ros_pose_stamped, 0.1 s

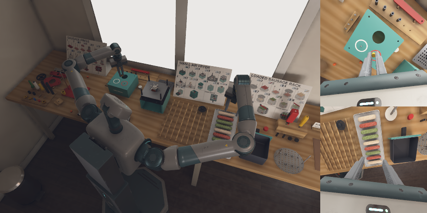R 625 -399 318, 0 0 -100, 0 -100 0, 62. L 563 515 176, 1 1 -100, 86 -50 0, 12. Base. Camera -294 -598 1446, 48 40 -78, 61 -79 -4
right_pose: {position: {x: 0.6245, y: -0.3991, z: 0.3182}, orientation: {x: 1.000, y: 0.001, z: 0.000, w: 0.001}}
right_gripper: {position: 0.0621}
left_pose: {position: {x: 0.5633, y: 0.5149, z: 0.1761}, orientation: {x: -0.867, y: -0.498, z: -0.005, w: 0.001}}
left_gripper: {position: 0.0124}
base: {forward: 0.0000, left: 0.0000, turn_left: 0.000}

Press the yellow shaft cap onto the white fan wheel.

right_pose: {position: {x: 0.6245, y: -0.3990, z: 0.3182}, orientation: {x: 1.000, y: 0.001, z: 0.000, w: 0.001}}
left_pose: {position: {x: 0.5712, y: 0.4486, z: 0.1933}, orientation: {x: -0.878, y: -0.479, z: -0.005, w: 0.001}}
left_gripper: {position: 0.0000}
